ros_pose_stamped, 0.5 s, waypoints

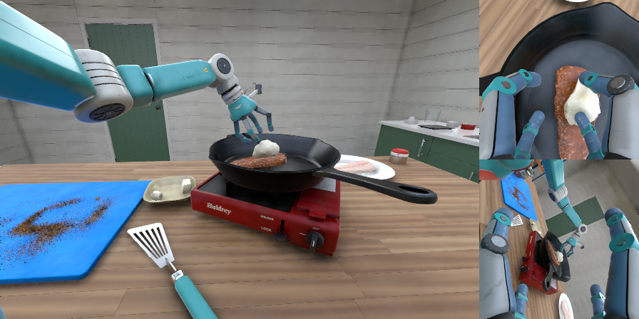R 285 -112 1294, 3 100 -7, 95 -1 31, 126, tips 0 -73 123, 72 0 123, 0 72 123, -72 0 123. L 632 410 1136, 44 -37 -82, 37 -76 53, 63, tips 0 40 123, 37 0 123, 0 -36 123, -38 0 122. Camera 145 61 1271, 71 62 -34, 66 -75 0
right_pose: {position: {x: 0.2854, y: -0.1124, z: 1.2942}, orientation: {x: -0.439, y: -0.585, z: -0.559, w: 0.391}}
right_gripper: {position: 0.1261}
right_thumb: {thumb_x: 0.0000, thumb_y: -0.0725, thumb_z: 0.1232}
right_index: {index_x: 0.0724, index_y: 0.0000, index_z: 0.1233}
right_middle: {middle_x: 0.0000, middle_y: 0.0724, middle_z: 0.1233}
right_ring: {ring_x: -0.0724, ring_y: 0.0000, ring_z: 0.1233}
left_pose: {position: {x: 0.6322, y: 0.4097, z: 1.1359}, orientation: {x: 0.922, y: 0.247, z: 0.171, w: 0.244}}
left_gripper: {position: 0.0626}
left_thumb: {thumb_x: 0.0000, thumb_y: 0.0395, thumb_z: 0.1226}
left_index: {index_x: 0.0365, index_y: 0.0000, index_z: 0.1230}
left_middle: {middle_x: 0.0000, middle_y: -0.0365, middle_z: 0.1229}
left_ring: {ring_x: -0.0380, ring_y: 0.0000, ring_z: 0.1224}

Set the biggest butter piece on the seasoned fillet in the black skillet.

right_pose: {position: {x: 0.2860, y: -0.1122, z: 1.2940}, orientation: {x: -0.439, y: -0.585, z: -0.559, w: 0.390}}
left_pose: {position: {x: 0.6299, y: 0.4123, z: 1.1303}, orientation: {x: 0.923, y: 0.245, z: 0.181, w: 0.234}}
left_gripper: {position: 0.0619}
left_thumb: {thumb_x: 0.0000, thumb_y: 0.0375, thumb_z: 0.1236}
left_index: {index_x: 0.0375, index_y: 0.0000, index_z: 0.1230}
left_middle: {middle_x: 0.0000, middle_y: -0.0375, middle_z: 0.1229}
left_ring: {ring_x: -0.0411, ring_y: 0.0000, ring_z: 0.1240}
